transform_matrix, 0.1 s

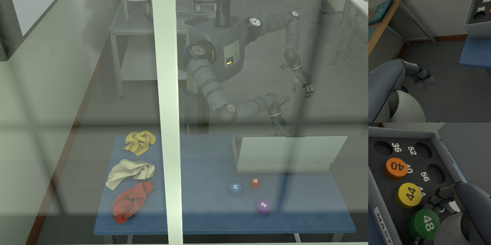R 487 -35 73, -4 1 -100, 98 -21 -4, 41, tips 15 19 124, 24 75 125, 7 75 125, -10 42 56, -22 41 51. L 397 281 163, 0 0 -100, -100 1 0, 60, tips 15 -9 124, 24 -84 125, 7 -85 125, -10 -40 66, -21 -39 60. Base. Camera 1127 -1390 1272, -56 57 -60, 72 69 -2
right matrix: 0.208 0.977 -0.042 0.487 0.978 -0.207 0.011 -0.035 0.002 -0.043 -0.999 0.073; gripper: 0.041; thumb: 0.015 0.019 0.124; index: 0.024 0.075 0.125; middle: 0.007 0.075 0.125; ring: -0.010 0.042 0.056; little: -0.022 0.041 0.051
left matrix: -0.007 -1.000 0.003 0.397 -1.000 0.007 0.000 0.281 0.000 -0.003 -1.000 0.163; gripper: 0.060; thumb: 0.015 -0.009 0.124; index: 0.024 -0.084 0.125; middle: 0.007 -0.085 0.125; ring: -0.010 -0.040 0.066; little: -0.021 -0.039 0.060
base: 0.000 0.000 0.000

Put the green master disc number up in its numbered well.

right matrix: 0.208 0.977 -0.042 0.487 0.978 -0.207 0.011 -0.034 0.002 -0.044 -0.999 0.069; gripper: 0.026; thumb: 0.017 0.041 0.119; index: 0.023 0.063 0.124; middle: 0.006 0.064 0.122; ring: -0.011 0.042 0.056; little: -0.021 0.041 0.051
left index: 0.024 -0.085 0.125; ring: -0.010 -0.041 0.066
